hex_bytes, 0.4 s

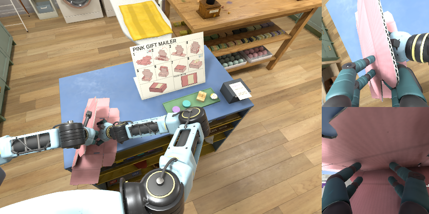R -304 797 380, -71 64 29, -38 0 -93, 60, tips 19 -38 131, 19 38 131, -19 38 131, -19 -38 131. L -296 681 311, -18 89 41, 95 27 -17, 0, tips 19 8 131, 19 -7 130, -19 -6 131, -19 9 131. Base. Camera 1627, 2 83 56, 100 -2 0

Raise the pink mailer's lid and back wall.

8067F97FB80080080075B80D7F97FE8008008008008008008008008007D061D75F77C8996ADFFF8007F47FD8007ED80B8008008008007F27FB800800800
